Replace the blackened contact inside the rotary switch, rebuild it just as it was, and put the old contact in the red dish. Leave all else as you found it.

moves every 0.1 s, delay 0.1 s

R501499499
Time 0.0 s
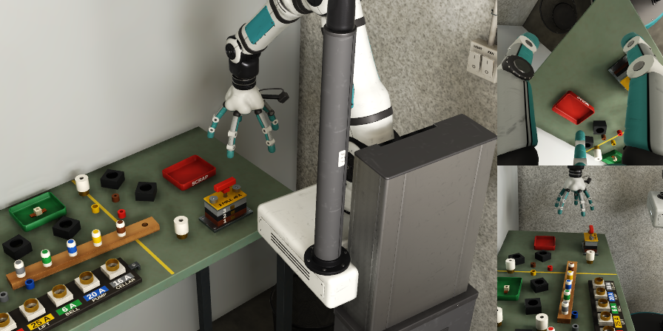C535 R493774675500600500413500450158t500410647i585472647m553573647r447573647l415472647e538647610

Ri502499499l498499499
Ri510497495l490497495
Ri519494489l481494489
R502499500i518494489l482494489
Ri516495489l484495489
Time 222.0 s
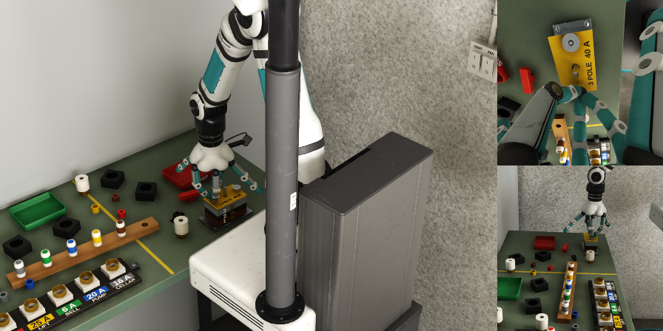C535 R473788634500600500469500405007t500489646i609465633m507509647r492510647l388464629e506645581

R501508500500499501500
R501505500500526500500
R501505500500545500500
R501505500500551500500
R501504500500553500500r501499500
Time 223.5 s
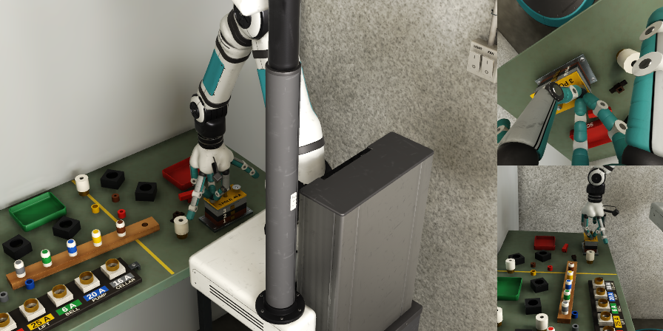C535 R473790634500600501435499576007t500489646i609465633m507509647r494510647l388464629e505645583

R502504499500553500500
R502504498500553500500i504499496
R502504498499553500500i503499497
R501504498499553500500m497501499
R501504498500553500500
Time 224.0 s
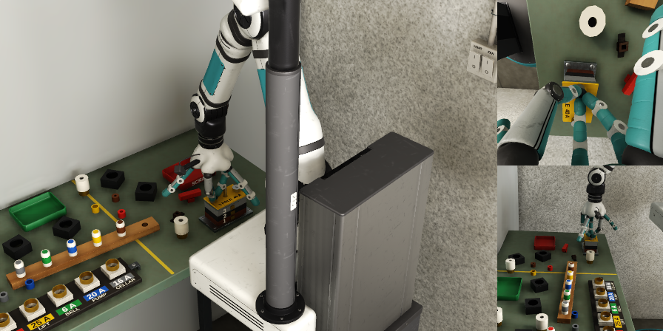C535 R473790634500600500528500596007t500489647i611464631m507509647r493509647l388464629e505645583

R501504498500553500500
R501504499499553500500
R501504499499553500500m499500500
R501504499500553500500r502497498
R501504499500553500500
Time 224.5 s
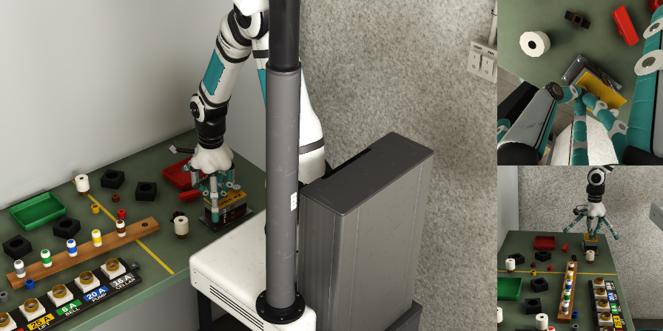C535 R473790634500600500596500529007t500489647i611464631m507509647r493510647l388464629e505645583

R501504499500549500500m499500500r502496498
R501504499500531500500
hold
hold
hold
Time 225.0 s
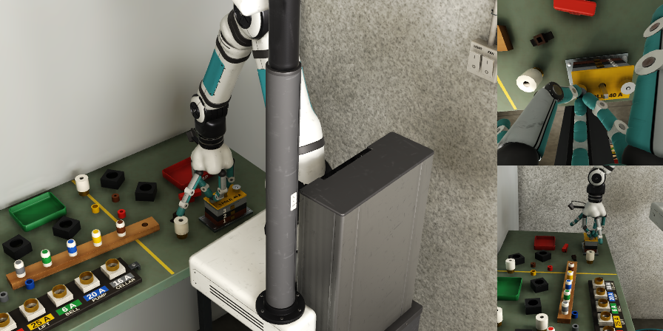C535 R473790634500600500593500463007t500489647i611464630m507509647r494510647l388464629e505645582

R500500500
R500496500500497500500
R501495500500479500500r501498499
R501497500500459500500r501499500
R501499500500450500500r500501501
R501499500500448500500r500501500
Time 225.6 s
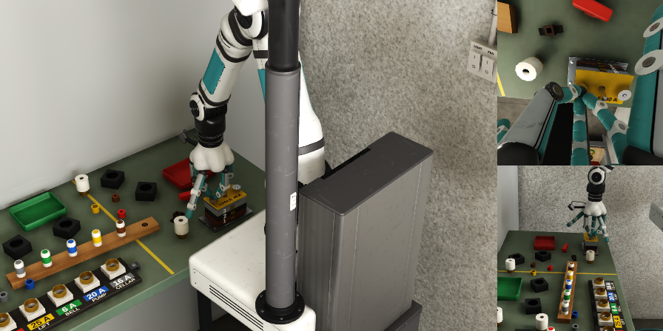C535 R473789634500600500600500505006t500489647i612464630m507509647r493508647l388464629e505645582

R501499500500448500500
R501500499500448500500
R501500499500448500500
R501500500499448500500
R501499500499448500500
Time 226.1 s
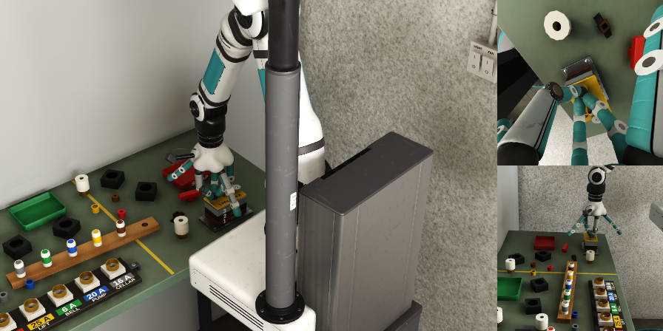C535 R473789634500600501558499581007t500489647i612464630m507510647r493508647l388464629e506645581

R501499500500448500500
R501499500500448500500
R501500500500448500500
R501500500500448500500
R501500499500448500500
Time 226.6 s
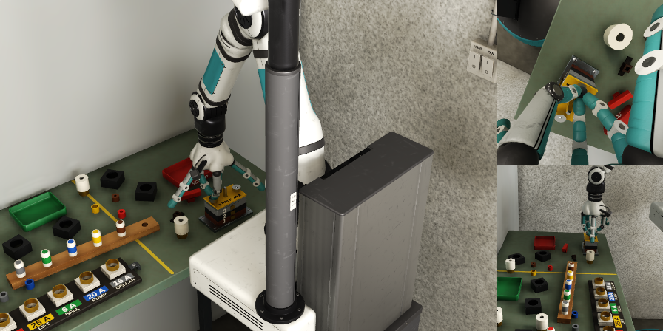C535 R473789634500600500463500593007t500489647i612464630m507510647r493508647l388464629e505645582

R501499499500448500500
R501499500500448500500
R501499500500448500500
R501500500500448500500
R501500500500448500500
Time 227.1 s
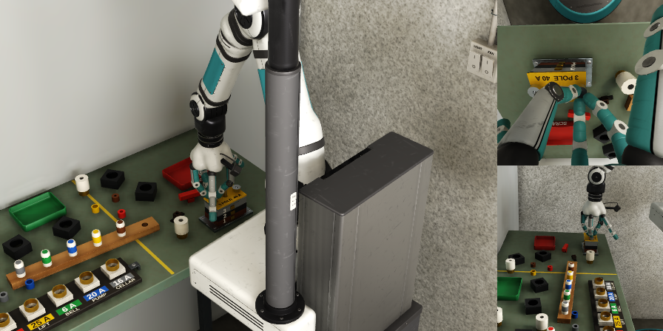C535 R473789634500600500400500509007t500489647i612464630m507510647r493508647l388464629e505645582

R501499500500448500500
R501499500500448500500
R501499500500448500500
R501500499500448500500
R501500499500448500500
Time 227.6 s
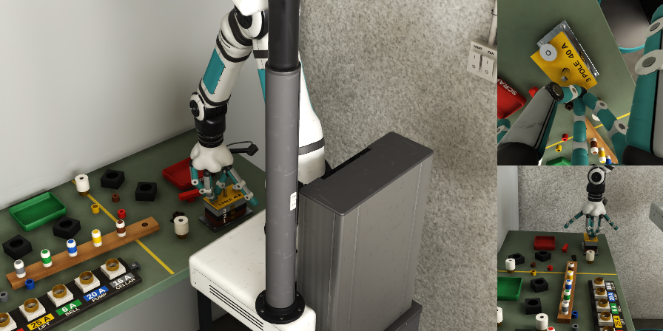C535 R473789634500600500432500427007t500489647i612464630m507510647r493508647l388464629e505645582

R501499500500448500500
R501500500500451500500
R501504500500470500500
R501508499500494500500
R501506500500521501500
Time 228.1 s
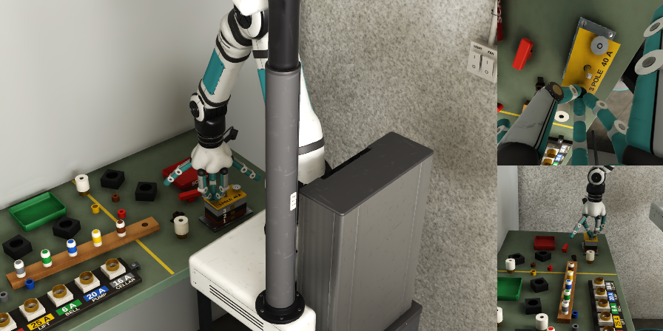C535 R473790634500600500510500401007t500489647i612464630m507510647r493508646l388464629e505645582

R502505500500542500500
R502505500500551500500r500501502
R502505500500552500500
R502505500500553500500r499502502
R502505500499553499500
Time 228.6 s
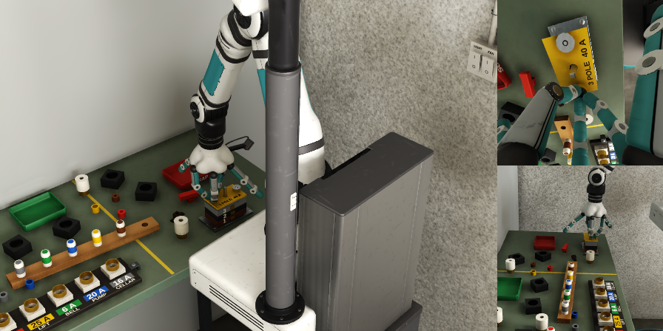C535 R473790634499600501436500423006t500489647i612464630m508509647r495508646l388464629e505645582

R502505500499553499500
R503505500500553500500
R503505499500553500500r498503503
R502505499499553500500
R502505499499553499500r497503503
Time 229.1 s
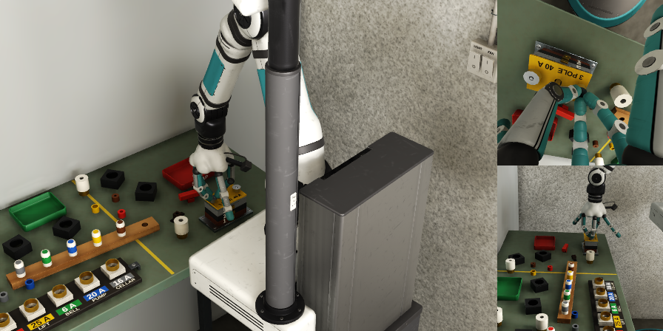C535 R473790634499600501400499502006t500489647i612464630m508509647r495508646l388464629e505645582

R503505498499553499500r497504503
R502505498499553500500
R502505498499553500500
R502505498499553500500t500501499r496505503
R502505498499553500500
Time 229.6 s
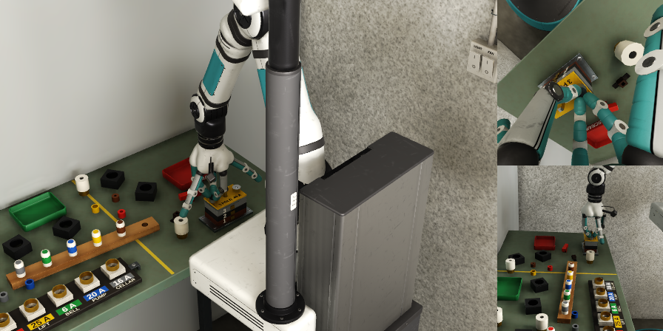C535 R473790634500600501447499585006t500489647i612464630m508509647r495507646l388464629e505645583

R502505498499553500500r496506504
R501505498499553500500
R501505498499553500500
R501505498499552501500t500501500
R501505498499552501500
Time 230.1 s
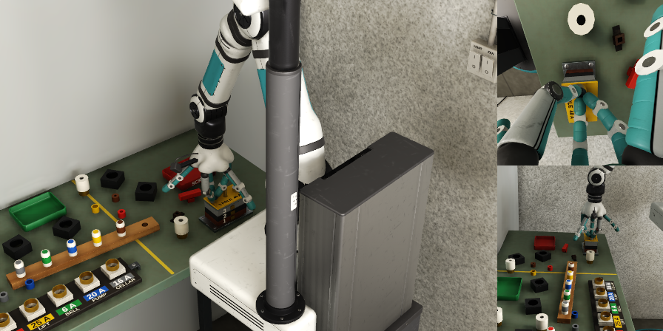C535 R473790634500600501543499590006t500489646i612464630m508509647r494508646l388464629e505645583

R501505498499553500500r496506504
R501505498500553500500
R500505499500553501500r496507505
R500505499500553501500
R501505499500553500500r495507505
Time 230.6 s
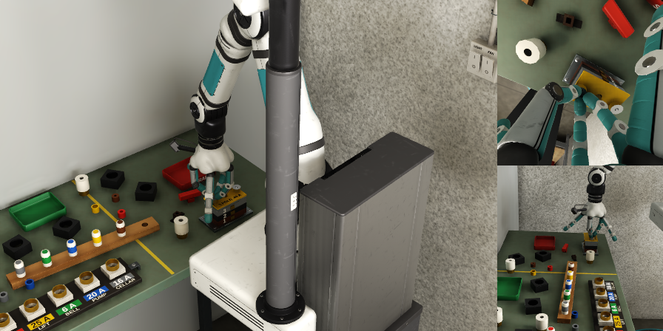C535 R473790634500600501599500514006t500489647i612464630m508509647r494508646l388464629e505645583

R500505499500552500500
R500505500500537501500t500499500
R501505500500516501500
hold
Rr494507505
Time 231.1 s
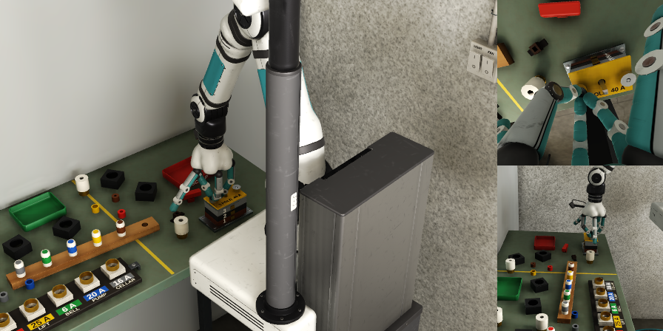C535 R473790634500600500584500445006t500489647i612464630m508510647r494508646l388464629e505645583

R501505500500501500500t500501500m499499499r494508505
R501502500
R500498500500500500500
R501497499500485500500
R501498499500464500500r499502500
R501499499500452500500r503495497
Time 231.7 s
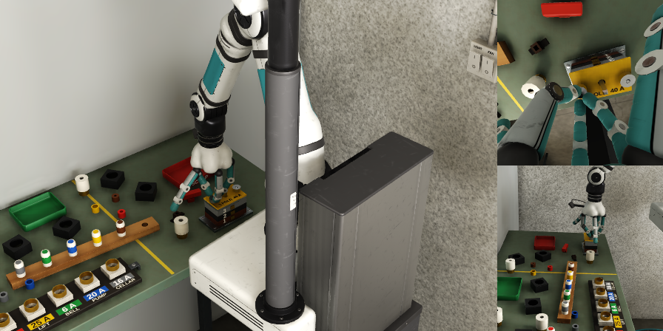C535 R473789634500600500588500453011t500489647i612464630m507509647r489515651l388464629e505645582

R501499500500449500500r504494496
R501499500500448500500
R501499500500448500500
R501500500500449501500
R501500500500449501500
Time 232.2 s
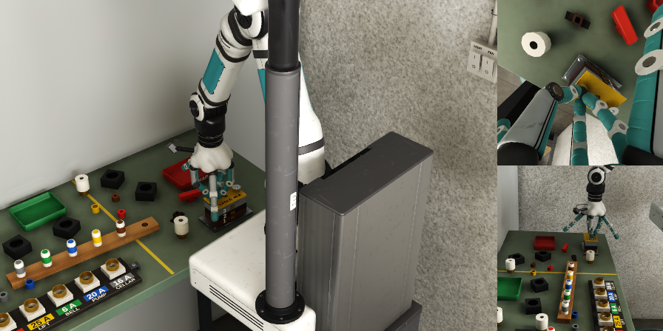C535 R473789634500600500589500546007t500489647i612464630m507509647r492510647l388464629e505645582

R501500500500448500500
R501499500500448500500
R501499500500449500500
R501499500500449500500
R501500499500448500500
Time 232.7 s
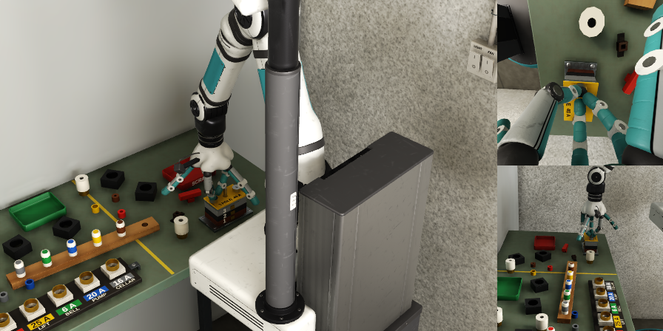C535 R473789634500600500510500599007t500489647i612464630m507509647r492510647l388464629e505645582

R501500499500448500500
R501500500500449500500
R501499500500449500500
R501499500500448500500
R501499500500448500500
